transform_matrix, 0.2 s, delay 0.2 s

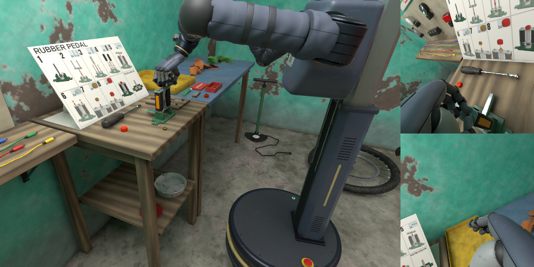R 511 -287 1089, 65 50 -57, 64 -76 7, 96, tips 15 -12 123, 21 106 124, 4 106 125, -13 107 122, -28 104 102. L 563 47 916, 0 0 -100, -75 -67 0, 0, tips 18 -35 106, 19 -56 108, 7 -43 71, -10 -40 63, -21 -39 57. Base. Camera 271 870 1190, 16 -86 -48, -98 -20 3
right matrix: 0.400 0.642 0.654 0.511 0.412 -0.764 0.497 -0.287 0.819 0.070 -0.570 1.089; gripper: 0.096; thumb: 0.015 -0.012 0.123; index: 0.021 0.106 0.124; middle: 0.004 0.106 0.125; ring: -0.013 0.107 0.122; little: -0.028 0.104 0.102
left matrix: 0.666 -0.746 0.000 0.563 -0.746 -0.666 -0.002 0.047 0.001 0.001 -1.000 0.916; gripper: 0.000; thumb: 0.018 -0.035 0.106; index: 0.019 -0.056 0.108; middle: 0.007 -0.043 0.071; ring: -0.010 -0.040 0.063; little: -0.021 -0.039 0.057
base: 0.000 0.000 0.000

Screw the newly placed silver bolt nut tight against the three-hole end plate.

right matrix: 0.400 0.642 0.654 0.512 0.412 -0.764 0.497 -0.286 0.818 0.071 -0.570 1.089
left matrix: -0.046 -0.999 -0.002 0.566 -0.999 0.046 0.000 0.046 0.000 0.002 -1.000 0.916; thumb: 0.018 -0.039 0.104; index: 0.019 -0.051 0.106; middle: 0.007 -0.043 0.068; ring: -0.010 -0.041 0.060; little: -0.021 -0.040 0.055
